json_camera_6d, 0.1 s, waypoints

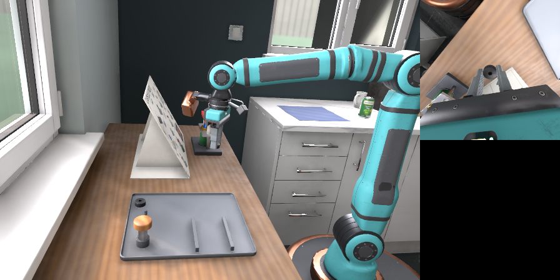R 19 12 1003, -8 94 34, -35 30 -89, 28. Camera 473, 8 -93 -35
{"arm": {"position": [0.019, 0.012, 1.003], "rotation": [0.935, 0.190, -0.301, -0.347, 0.298, -0.890], "gripper": 0.028}}

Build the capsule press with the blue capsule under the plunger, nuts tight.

{"arm": {"position": [0.017, -0.006, 1.021], "rotation": [0.974, 0.144, -0.173, -0.211, 0.321, -0.923], "gripper": 0.000}}
